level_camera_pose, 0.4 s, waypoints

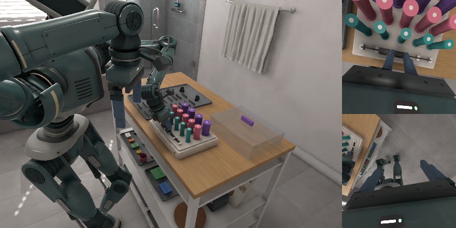R -89 283 463, 0 100 0, -18 0 -98, 110. L 12 577 819, 37 90 22, 50 0 -87, 26. Base. Camera 662, 2 53 85, 100 -5 0
R478571366500600500482500402110 L503644455537590522550500413026 B500500500

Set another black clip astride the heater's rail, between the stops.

L503641455537590522551500414026
